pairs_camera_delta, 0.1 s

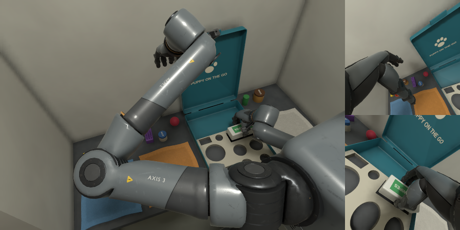R 316 62 1023, 10 65 75, -34 -69 64, 48, tips 17 13 123, 26 77 125, 6 77 125, -15 77 121. L 10 -141 707, 9 64 76, 44 66 -61, 96, tips 17 13 122, 29 -106 123, 6 -107 125, -18 -107 121. Base. Camera 930, -9 -64 -76

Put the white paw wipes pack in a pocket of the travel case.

R: position x=+0 y=+3 z=+2 rotation rx=-0.1 ry=+0.0 rz=+0.7 grip=-15 thumb thumb_x=+1 thumb_y=+10 thumb_z=-1 index index_x=+0 index_y=-6 index_z=-1 middle middle_x=+0 middle_y=-3 middle_z=-1 ring ring_x=+0 ring_y=-1 ring_z=+0 | L: position x=+0 y=+0 z=+0
